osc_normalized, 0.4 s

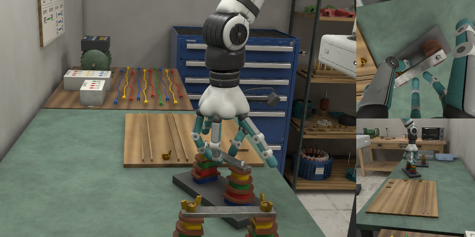R 493 245 109, -5 -2 -100, 88 47 -5, 35, tips 0 -26 147, 109 -35 132, 15 20 146, -15 21 146, -107 -35 134. Base. Camera 671 1071 451, -9 -95 -31, -100 9 4

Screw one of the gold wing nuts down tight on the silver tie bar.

[0.004, 0.000, 0.028, 0.000, 0.000, 0.000, 0.55, 0.000, 0.000, 0.000, 0.006, -0.002, 0.000, 0.000, 0.000, 0.000, 0.000, 0.000, 0.000, -0.020, -0.005, -0.015, 0.000, 0.000, 0.000]
